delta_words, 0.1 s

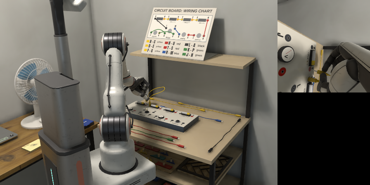R 28 689 1795, 69 72 13, -17 -1 99, 0, tips 25 53 155, 26 79 156, 9 62 93, -14 60 83, -31 58 75. Camera 1519, -2 34 94, 100 5 0

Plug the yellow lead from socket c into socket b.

R left 2 down 3 near 2 tipnear 1 ccw 1 tipright 1t501504499i501496498m500500499r500500499l501500499
